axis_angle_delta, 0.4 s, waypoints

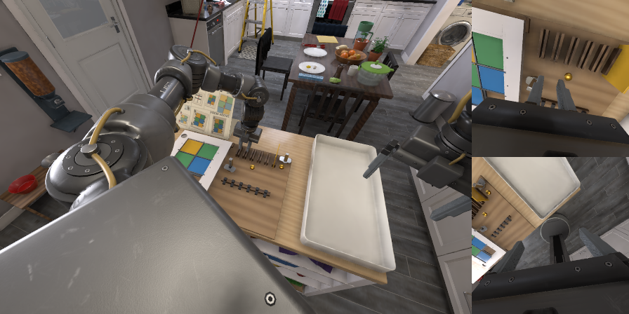R 457 -25 1304, 0 0 -100, 0 -100 0, 110. L 514 457 1003, -5 9 -99, 47 -88 -11, 26. Base. Head 48 50. Camera 102 58 1616, 43 48 -77, 74 -67 0

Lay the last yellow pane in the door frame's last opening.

right position: 0.0 0.0 0.0
left position: 11.9 -10.5 1.0; rotation: -0.89 -0.47 0.02 6.1
base: 0.0 0.0 0.0
head: -0.1 0.0
